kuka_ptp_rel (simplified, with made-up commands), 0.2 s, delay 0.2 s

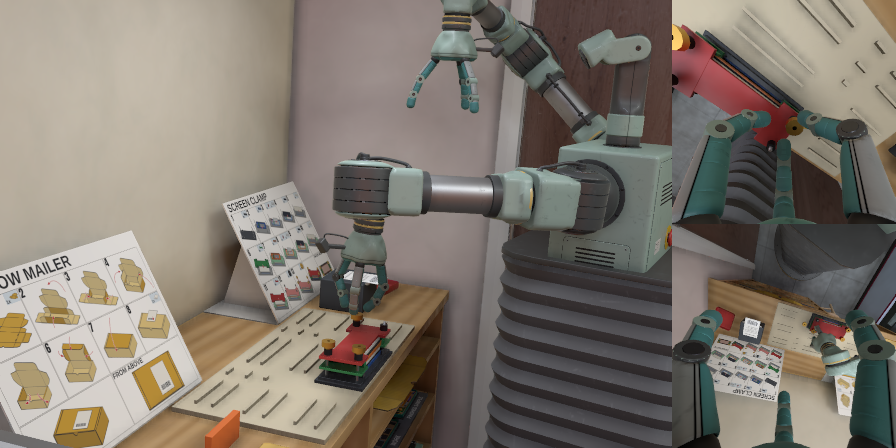R joints 133 9 -81 76 -108 145 111, 382 1 512, 0 0 -100, 0 100 0, 142, tips 0 -82 147, 71 41 147, -71 41 147. L joints 93 47 -100 119 -129 103 31, 445 236 113, 6 8 -99, 99 -14 5, 35, tips 0 26 147, 22 -13 147, -22 -13 146. Torso joints 405. Base. Camera -282 1517 577, 51 -84 -20, -85 -53 6

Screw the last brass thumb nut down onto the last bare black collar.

R: PTP_REL {A1 0.02, A2 -0.07, A3 0.02, A4 -0.02, A5 0.00, A6 0.01, A7 0.04}
L: PTP_REL {A1 -3.95, A2 -3.57, A3 1.71, A4 -3.68, A5 -2.34, A6 1.80, A7 13.86}
L: GRIP(35.3)
